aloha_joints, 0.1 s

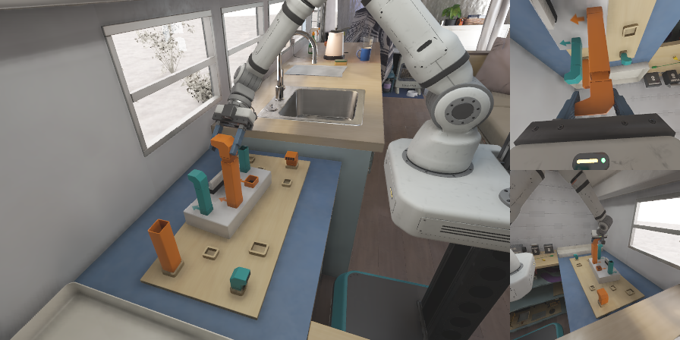R joints 3 37 104 -115 -56 50, 620 136 271, 13 74 -66, -99 17 -1, 58. Torso joints 611. Camera 315 735 628, 28 -79 -55, -95 -30 -6
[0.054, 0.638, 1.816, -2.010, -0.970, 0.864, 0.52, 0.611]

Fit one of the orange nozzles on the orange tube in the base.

[0.052, 0.646, 1.813, -2.012, -0.963, 0.864, 0.44, 0.610]
